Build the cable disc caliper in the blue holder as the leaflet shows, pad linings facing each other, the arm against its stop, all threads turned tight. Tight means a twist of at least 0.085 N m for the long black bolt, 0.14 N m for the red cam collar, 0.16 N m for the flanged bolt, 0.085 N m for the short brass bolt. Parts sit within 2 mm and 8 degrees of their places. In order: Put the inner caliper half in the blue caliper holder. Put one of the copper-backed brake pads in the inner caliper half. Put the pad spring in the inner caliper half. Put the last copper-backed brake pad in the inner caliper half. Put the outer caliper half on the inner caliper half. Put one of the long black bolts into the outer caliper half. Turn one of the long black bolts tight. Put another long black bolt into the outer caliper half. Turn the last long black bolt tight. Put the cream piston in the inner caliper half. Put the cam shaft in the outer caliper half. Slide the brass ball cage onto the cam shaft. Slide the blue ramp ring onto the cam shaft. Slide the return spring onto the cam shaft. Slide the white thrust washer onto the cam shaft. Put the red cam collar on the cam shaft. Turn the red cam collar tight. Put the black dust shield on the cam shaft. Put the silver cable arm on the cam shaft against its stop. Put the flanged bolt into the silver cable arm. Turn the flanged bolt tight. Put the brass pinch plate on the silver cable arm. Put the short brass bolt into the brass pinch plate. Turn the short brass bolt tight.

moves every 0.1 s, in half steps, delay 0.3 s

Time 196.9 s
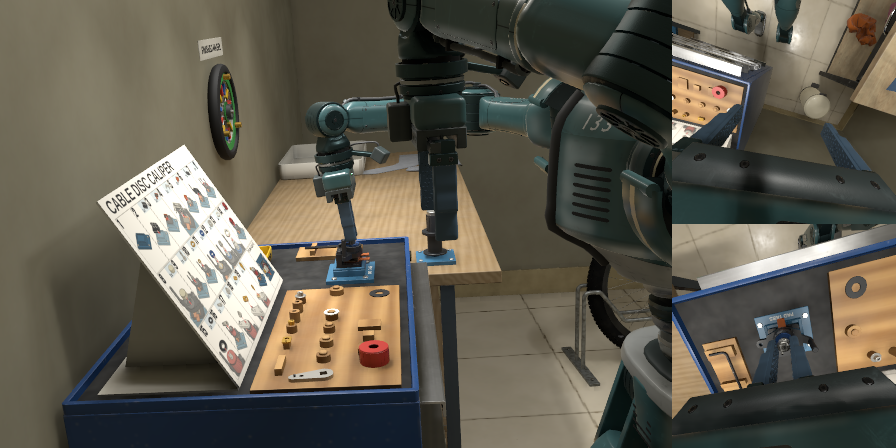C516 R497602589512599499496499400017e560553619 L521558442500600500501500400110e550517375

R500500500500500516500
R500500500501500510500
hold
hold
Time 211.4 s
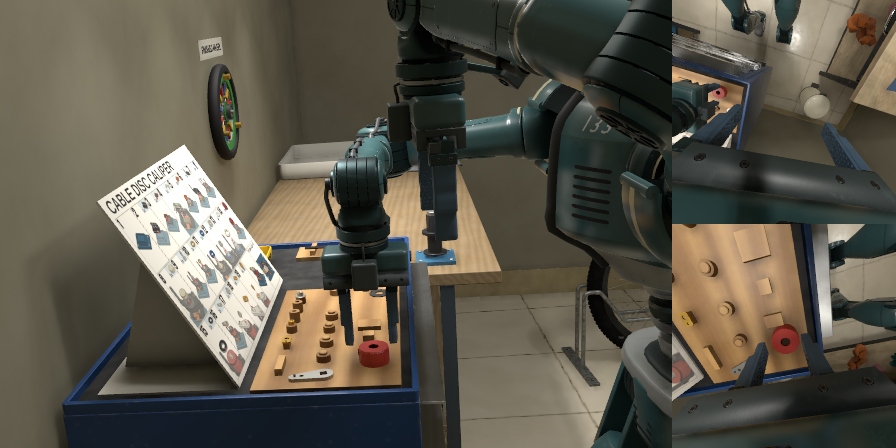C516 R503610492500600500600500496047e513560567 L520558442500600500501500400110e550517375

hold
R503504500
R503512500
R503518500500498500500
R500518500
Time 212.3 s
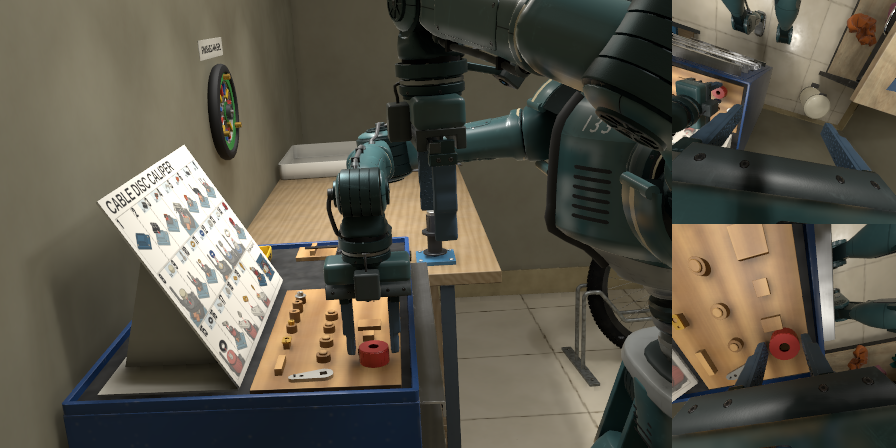C516 R503614492500600500600500496047e514562567 L520558442500600500501500400110e550517375

R500500500500500500460
R500500500500500500460
R500500500500500500490
R500500500500500500490
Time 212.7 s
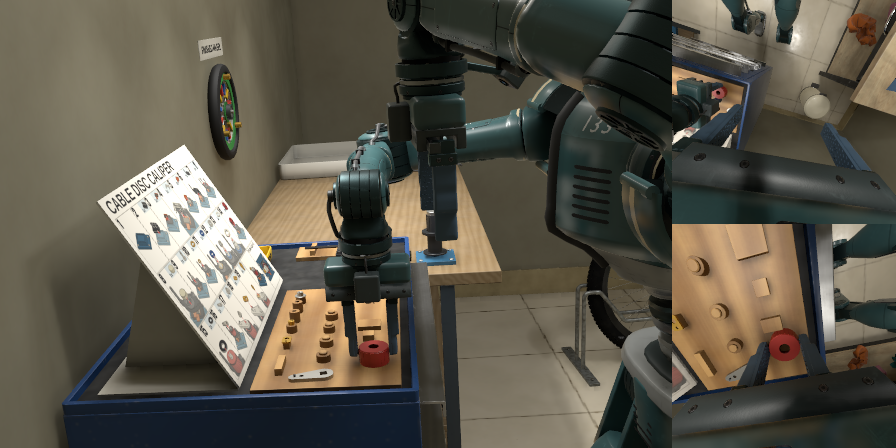C516 R503614492500600500600500496039e514562567 L520558442500600500501500400110e550517375

R500500500500500500490
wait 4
R500474500
R500450503e498468504
R498436517500490500500
R496440539500478500500
R494456578500460500500
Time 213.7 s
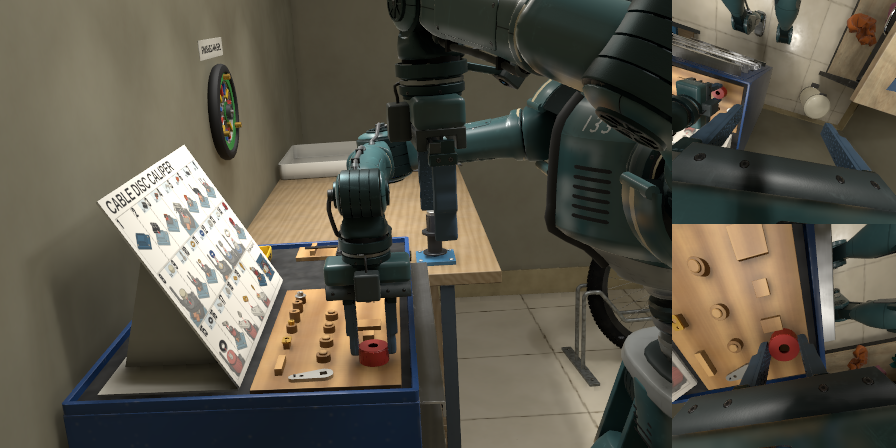C516 R503612492500600500600500496039e514561567 L520558442500600500501500400110e550517375

R492476613500444500500
R492484631500434500500
R492486634502432499500
R492486631502432499500
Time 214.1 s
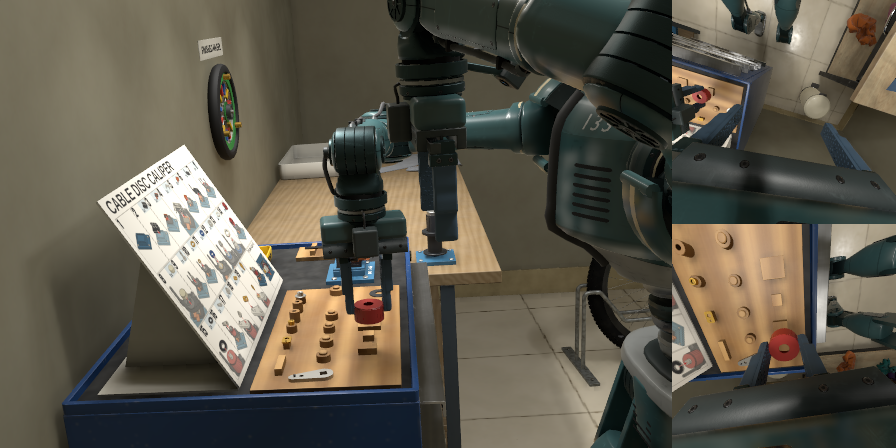C516 R502600501500600500599500513039e516554575 L520559442500600500501500400110e550517375

R492486629500432500500e580490590
R492486631500430500500
R491486633501430502500
R492486631503432500500
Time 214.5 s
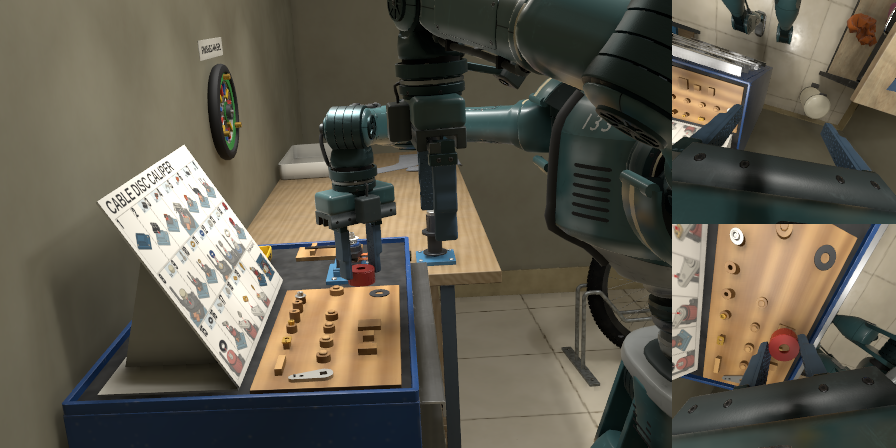C516 R500597528500600500582500558039e530554598 L520558442500600500501500400110e550517375

R493486633502432499500
R492486629500432500500
R493488623500436500500
R493492604501446502500e545494520
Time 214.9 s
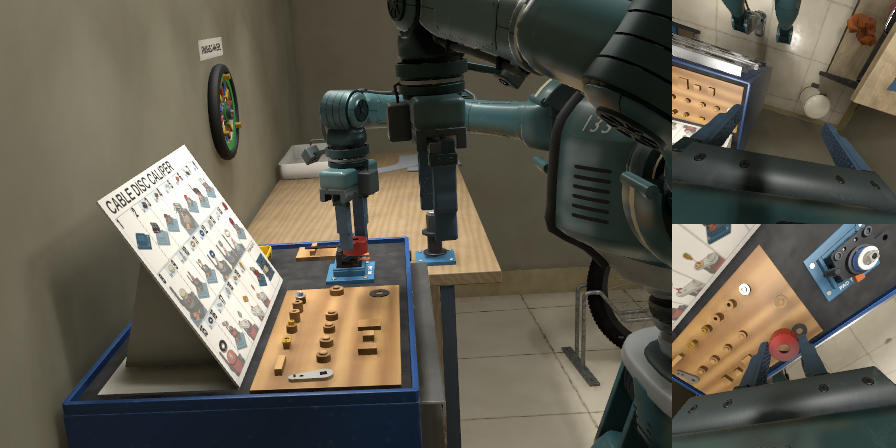C516 R498594557500600500544500590039e548553613 L520558442500600500501500400110e550517375

R494500580501456502500e534494513
R496514548501472502500e519498507
R499526521502488499500
R501520504
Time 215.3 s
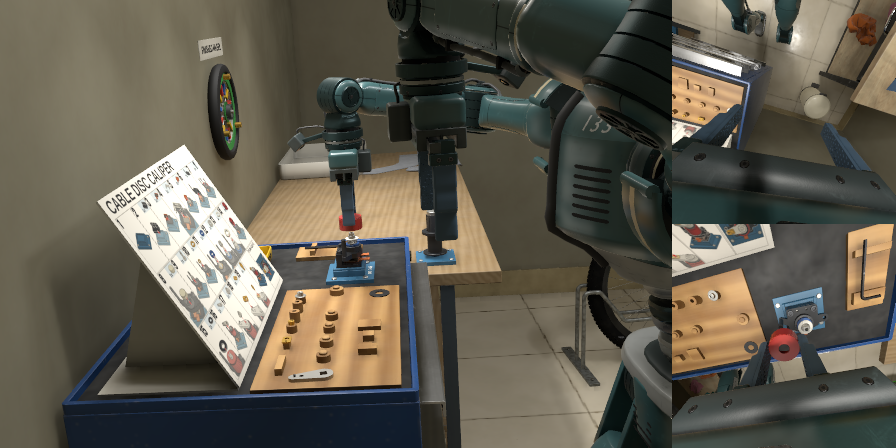C516 R497592582500600499500501600039e561552619 L520558442500600500501500400110e550517375

hold
hold
hold
hold
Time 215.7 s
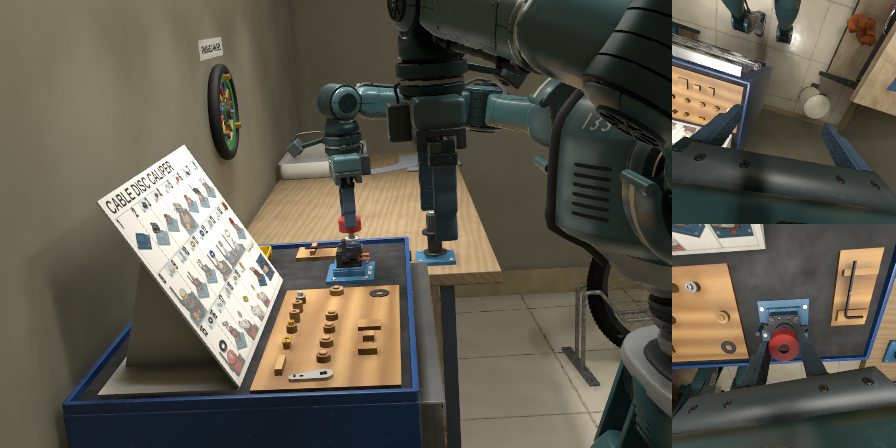C516 R496595589500600500487500599039e564553620 L520558442501600500501500400110e550517375

R500504500
R501508502
R501510502
R501510502
R500510500
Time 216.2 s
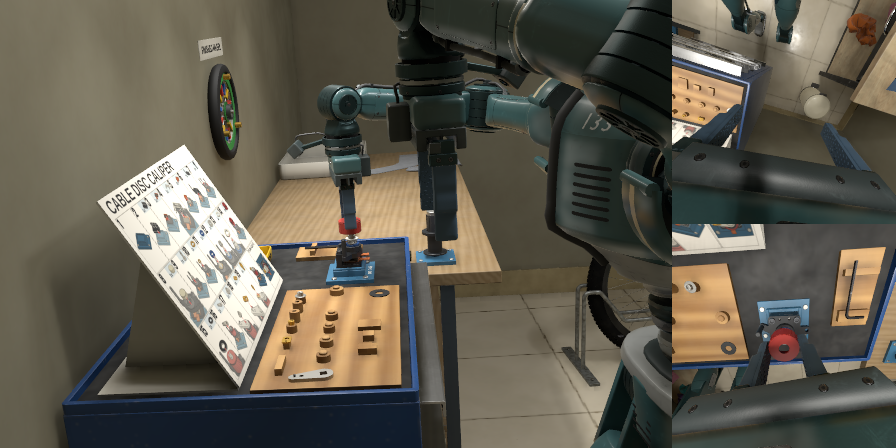C516 R496596589500600500487500599039e564553620 L520558442500600500501500400110e550517375

R500510500
R502510499
R502510499
R500510500
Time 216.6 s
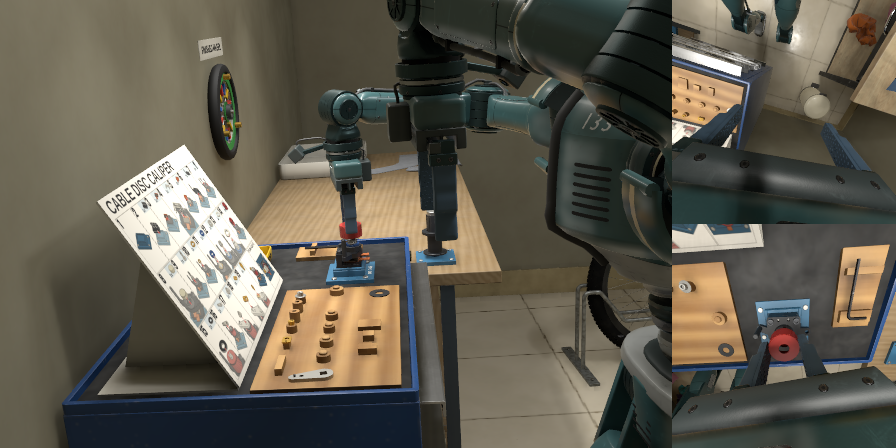C516 R496598589500600500487500599039e565553620 L520558442500600500501500400110e550517375

R500510500
R500510500
R500508500
hold
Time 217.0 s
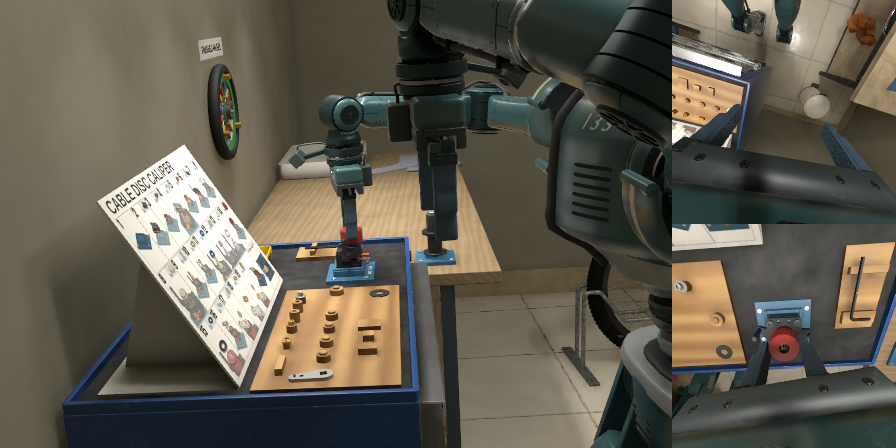C516 R496600589500600500487500599039e565554621 L520558442500600500501500400110e550517375

R500502500
hold
hold
hold
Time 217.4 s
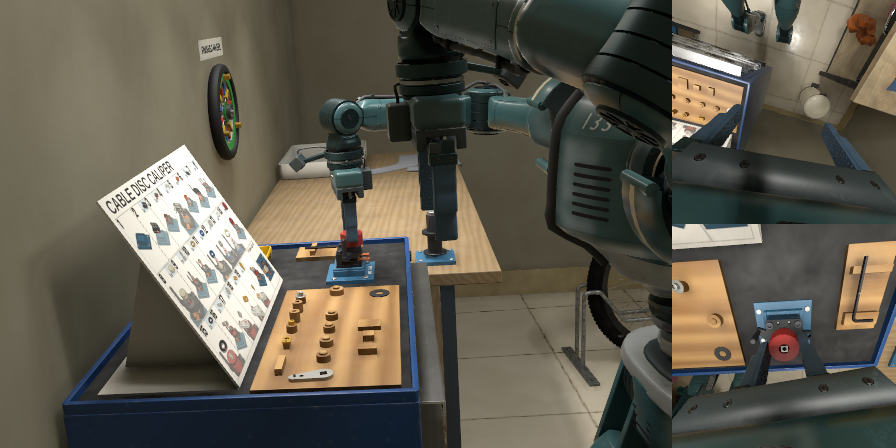C516 R496602589500600500487500599039e565554621 L520558442500600500501500400110e550517375

hold
R498500501
R497500500501498494500
R497502500499498490500
R500502500499500490500
R503500500
R503500500500500503500
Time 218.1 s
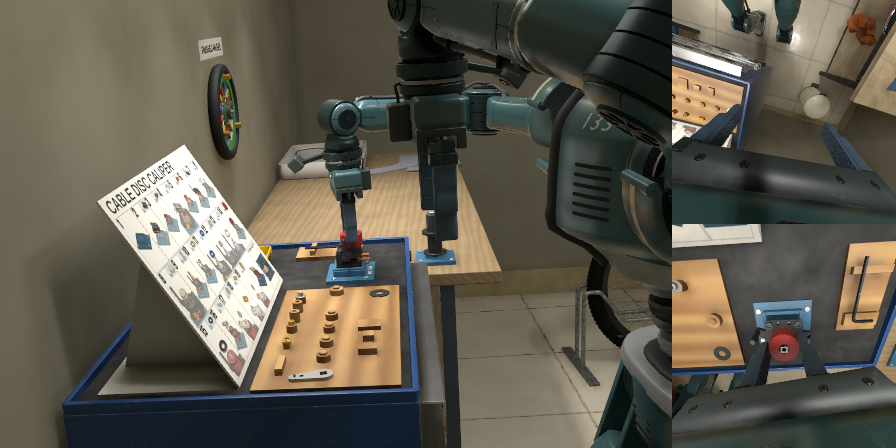C516 R496602589503600500487501599039e564554620 L521558442500600500501500400110e550517375

R503500500501500507500
R502502499501500510500
R502502499501500507500
R500502500
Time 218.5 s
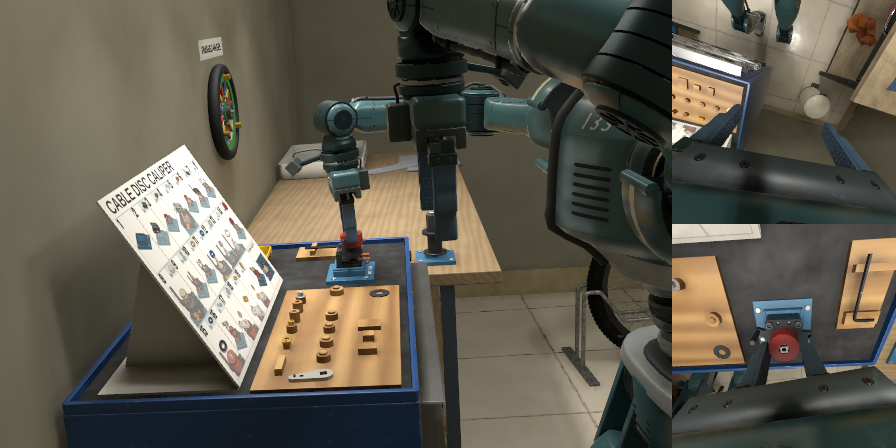C516 R496602589504600499487501599039e563554620 L520558442500600500501500400110e550517375

hold
hold
hold
hold
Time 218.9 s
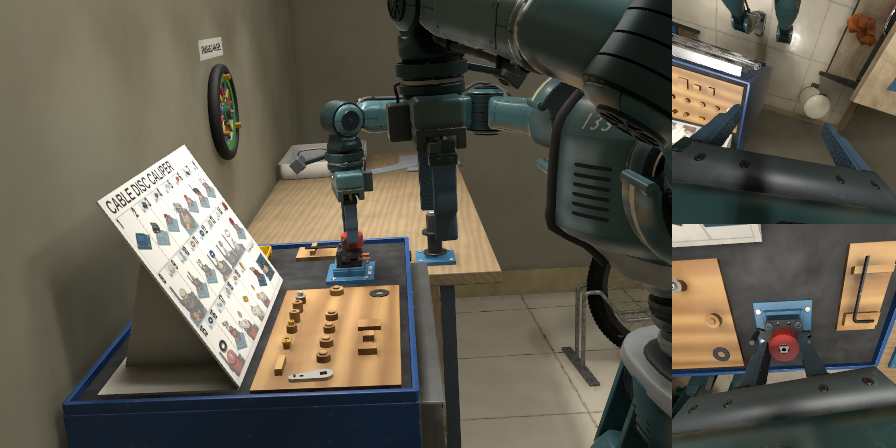C516 R496603589500600500487500599039e565554621 L520558442500600500501500400110e550517375

R500500500
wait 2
R498500501500548500500
R498500501500596500500
R501500502500614500500
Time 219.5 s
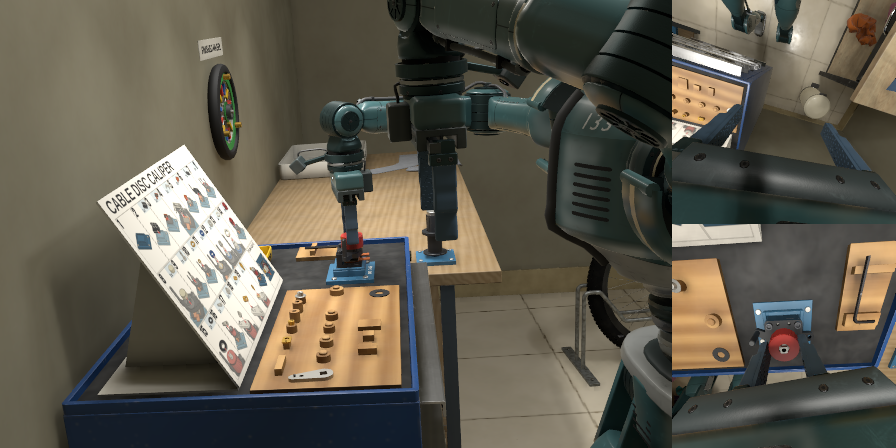C516 R496603589500600500487500599039e565554621 L520558442500600500501500400110e550517375

R501500502501616502500
R501500502501614502500e503494503
R501500502500614500500
R501500502500616500500
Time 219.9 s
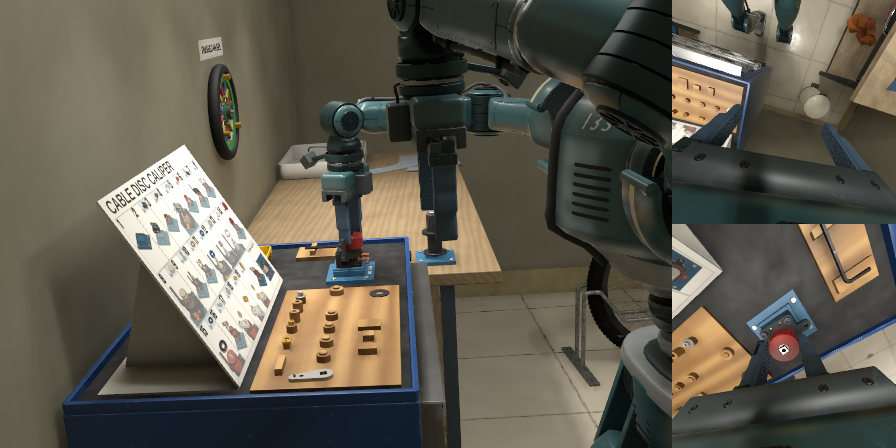C516 R496603589500600499550501586039e565554621 L520558442500600500501500400110e550517375

R501500502500616500500
R501500502500616500500
R501500502500616500500
R501500502500616500500
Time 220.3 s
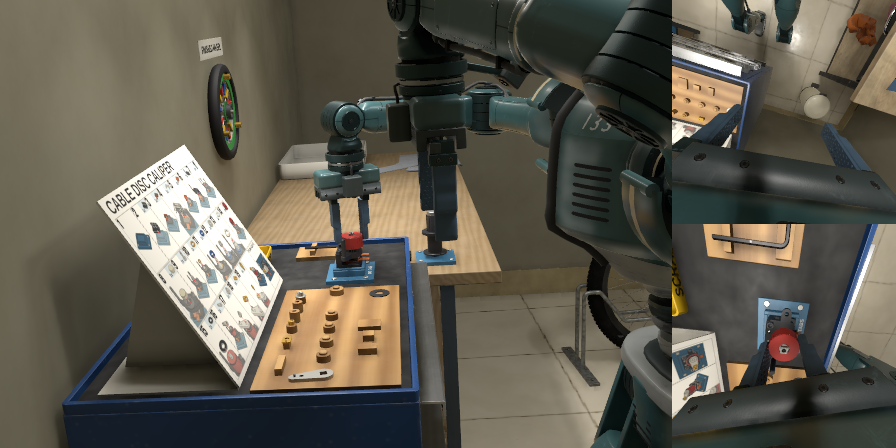C516 R496603589499600499598501519039e566554621 L520558442500600500501500400110e550517375

R501500502500616500500
R503500500502616499500e501494502
R503500500502616499500
R503500500500616500500
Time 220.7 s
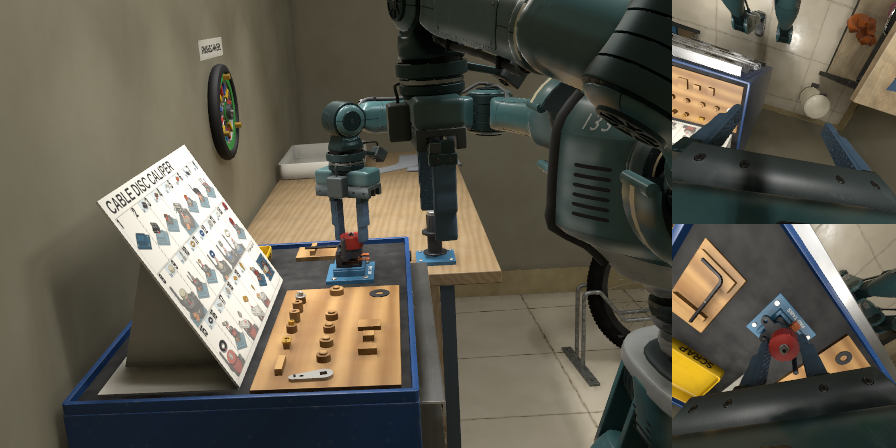C516 R497603589499600499579500439039e566554621 L520558442500600500501500400110e550517375

R502500499500616500500
R502500499500616500500
R500500500500616500500
R500500500500616500500
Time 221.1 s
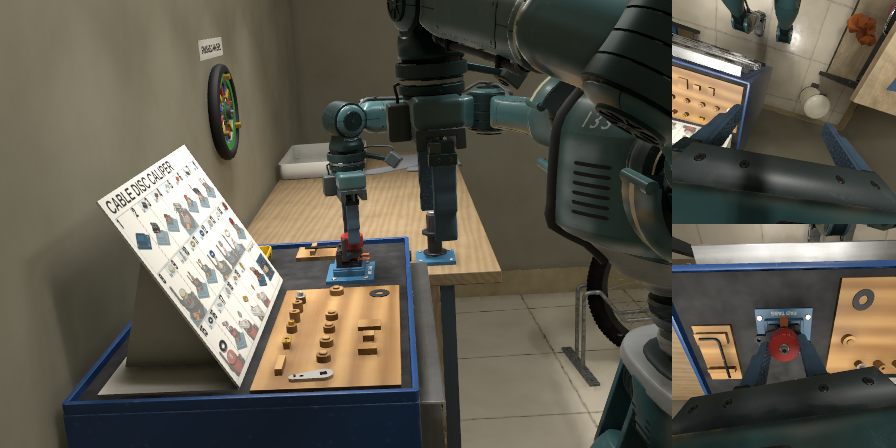C516 R497603589499600499506499400039e566554621 L520558442500600500501500400110e550516375

R500500500500616500500
R500500500500616500500e498496501
R500500500500614500500
R500500500500618500500
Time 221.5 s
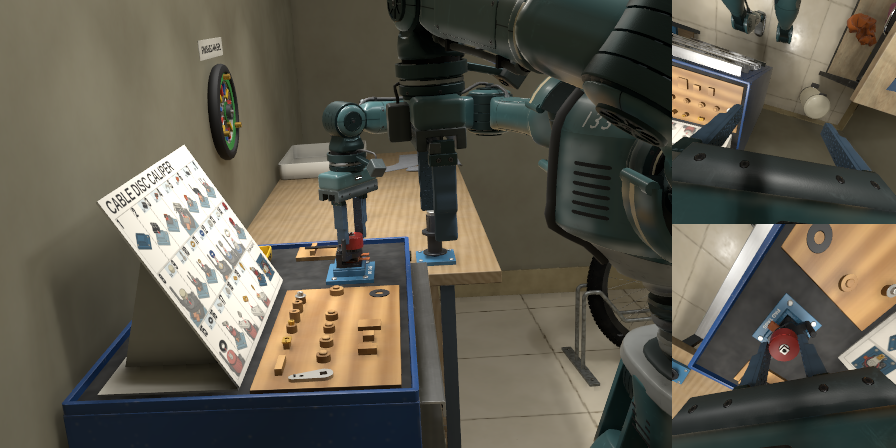C516 R497603589499600499429499430039e566554621 L520558442500600500501500400110e550516375

R500500500500616500500
R500500500500616500500
R500500500500608500500
R500500500500568500500
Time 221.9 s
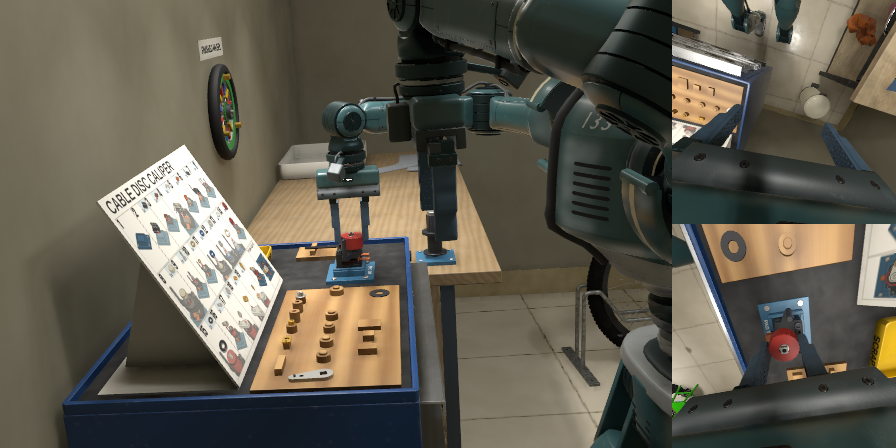C516 R497603589499600500400499508039e566554621 L520558442500600500501500400110e550516375

R500500500500524500500
hold
hold
hold
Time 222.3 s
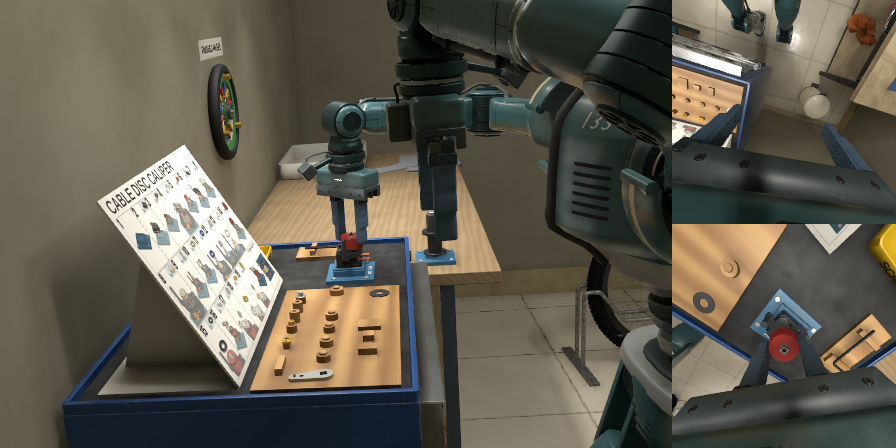C516 R496603589499600500423499564039e566555621 L520558442500600500501500400110e550516375

R500500500500452500510e498494501
R502500499499404498505
R502498499500384500500
R500500500500382500500
R500500500500380500500
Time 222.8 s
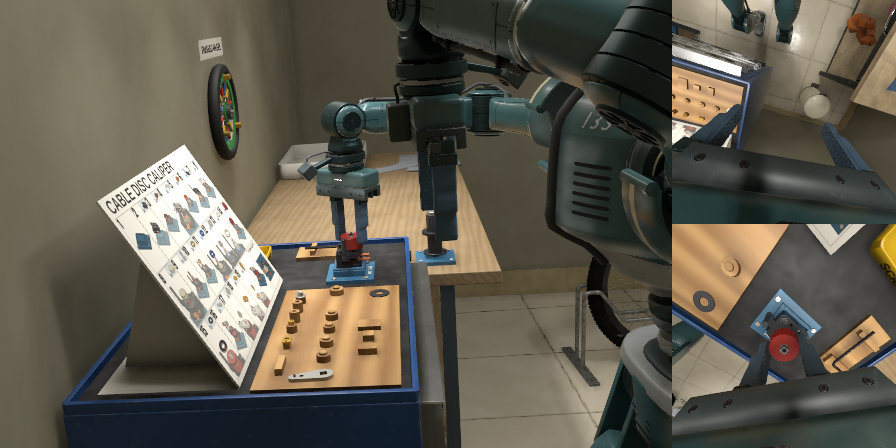C516 R496603589499600500416499554042e566554621 L520558442500600500501500400110e550516375

R500500500500380500500
R501500502500382500500e498494501
R501500502500382500500
R500500503500382500500
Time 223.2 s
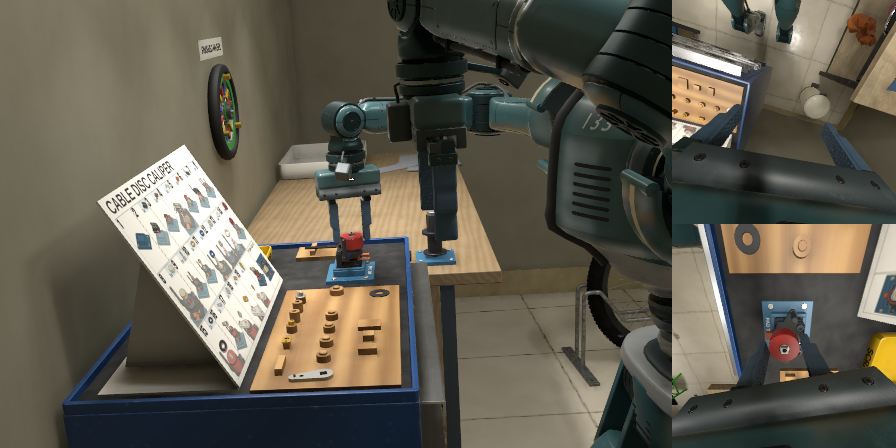C516 R497603589499600499404499471044e566554621 L520558442500600500501500400110e550517375

R501502502500382500500
R498500501500382500500
R498498501500382500500
R500500500500382500500
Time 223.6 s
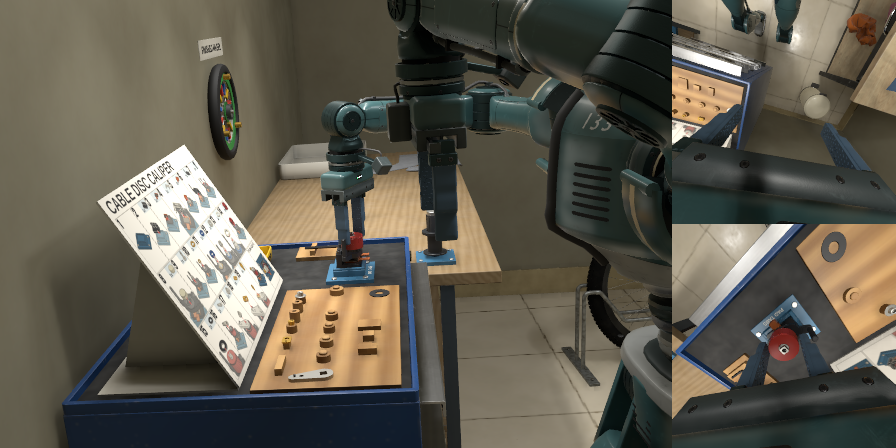C516 R497603589499600499461499408044e566554621 L520558442500600500501500400110e550517375

R500500500501382502500
R498500501501382502500e498496501
R498500501500380500500
R498500501500382500500
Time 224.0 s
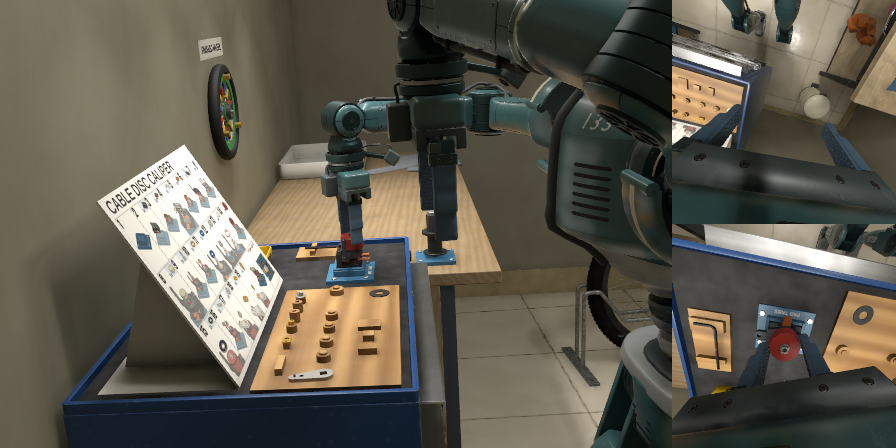C516 R497603589500600499545499411044e566554621 L520558442500600500501500400110e550517375

R499500498500382500500
R499500498500382500500
R499500498500382500500
R500500500500382500500e498494501
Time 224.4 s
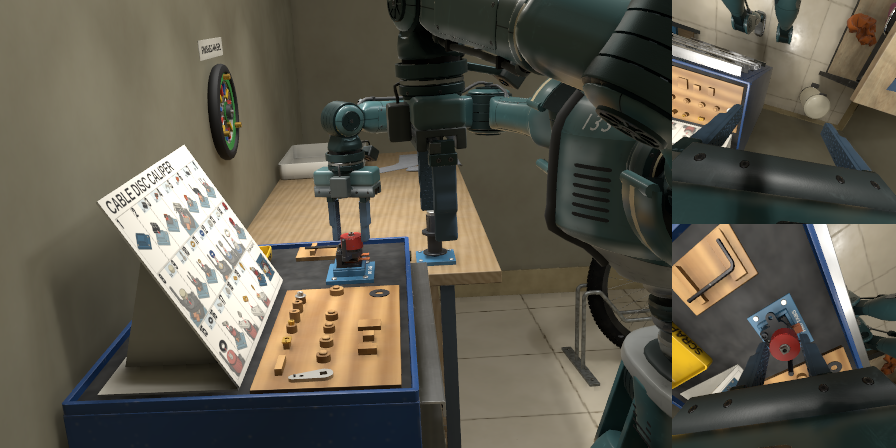C516 R496603589499600499597500478044e566554621 L520558442500600500501500400110e550517375

R500500500501382502500
R500500500501382502500
R499502498500396500491
R499500498500478500500
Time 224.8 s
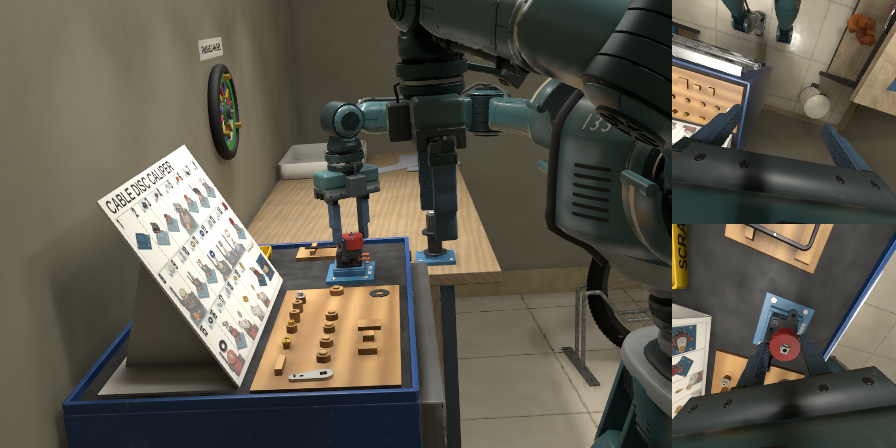C516 R496603589500600499580501560044e565554621 L520558442500600500501500400110e550517375

R500500500500566500500
R501500502500610500500
R501500502500618500495
R500500500500618500500e498496501
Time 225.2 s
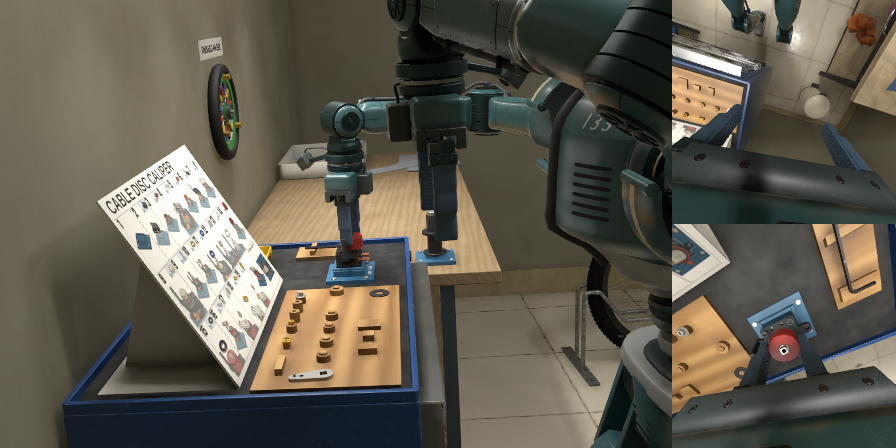C516 R496603589499600499533501594039e565554621 L520558442500600500501500400110e550517375

R500500500500618500500
R500500500500620500500
R500500500500618500500
R500500500500618500500
